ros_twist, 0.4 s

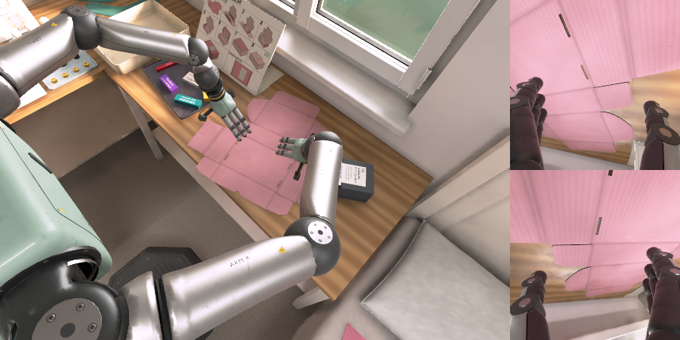R 731 -105 858, 32 37 -87, -50 85 17, 126, tips 0 -75 145, 23 74 147, 0 74 147, -23 74 147. L 644 155 862, 20 -21 -96, 13 97 -19, 126, tips 0 76 145, 23 -74 147, 0 -74 147, -23 -74 147. Base. Camera 227 -364 1696, 36 33 -87, 72 -69 3

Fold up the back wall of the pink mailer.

right_twist: {linear: {x: 0.001, y: -0.002, z: -0.025}, angular: {x: 0.00, y: 0.00, z: 0.00}}
right_gripper: {position: 0.126}
right_thumb: {thumb_x: 0.000, thumb_y: 0.000, thumb_z: 0.000}
right_index: {index_x: 0.000, index_y: 0.000, index_z: 0.000}
right_middle: {middle_x: 0.000, middle_y: 0.000, middle_z: 0.000}
right_ring: {ring_x: 0.000, ring_y: 0.000, ring_z: 0.000}
left_twist: {linear: {x: -0.001, y: -0.001, z: -0.026}, angular: {x: 0.00, y: 0.00, z: 0.00}}
left_gripper: {position: 0.126}
left_thumb: {thumb_x: 0.000, thumb_y: 0.000, thumb_z: 0.000}
left_index: {index_x: 0.000, index_y: 0.000, index_z: 0.000}
left_middle: {middle_x: 0.000, middle_y: 0.000, middle_z: 0.000}
left_ring: {ring_x: 0.000, ring_y: 0.000, ring_z: 0.000}
cmd_vel: {linear: {x: 0.000, y: 0.000}, angular: {z: 0.000}}
